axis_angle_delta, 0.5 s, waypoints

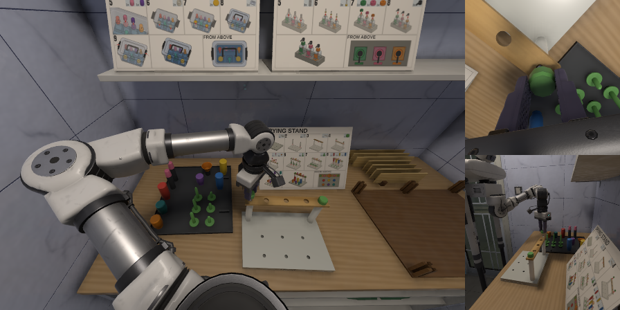R 580 -65 198, 0 0 -100, -79 61 0, 28. Base. Camera 255 -1 638, 76 -1 -65, -1 -100 0

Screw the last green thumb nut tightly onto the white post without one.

position: 0.2 -1.5 -0.4; rotation: 0.00 0.00 1.00 35.6; gripper: 1.9
base: 0.0 0.0 0.0
